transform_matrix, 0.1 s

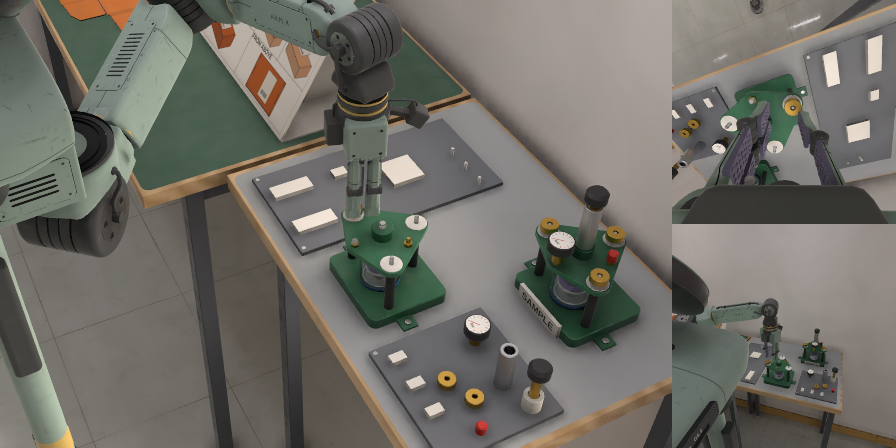R 579 -121 146, 1 0 -100, 37 93 0, 36. Base. Camera 64 -927 1005, 37 62 -69, 86 -50 1
matrix: -0.930 0.368 0.005 0.579 0.368 0.930 0.002 -0.121 -0.004 0.003 -1.000 0.146; gripper: 0.036
base: 0.000 0.000 0.000

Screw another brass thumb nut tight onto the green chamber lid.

matrix: -0.978 0.209 0.001 0.578 0.209 0.978 -0.006 -0.142 -0.002 -0.005 -1.000 0.148
